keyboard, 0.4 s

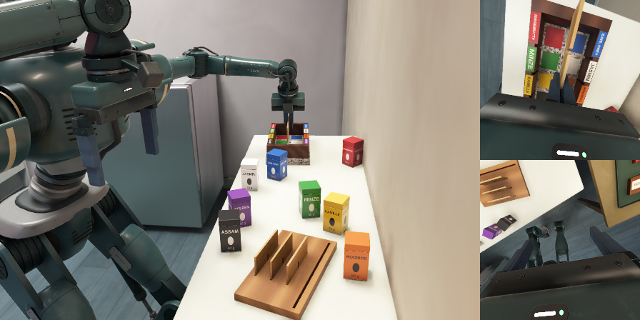R -178 226 559, 0 100 0, -45 0 -89, 110. L 149 463 1399, 3 98 22, 99 0 -14, 3. Base. Camera 557, -2 39 92, 100 5 0

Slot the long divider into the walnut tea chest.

L> f8 x3
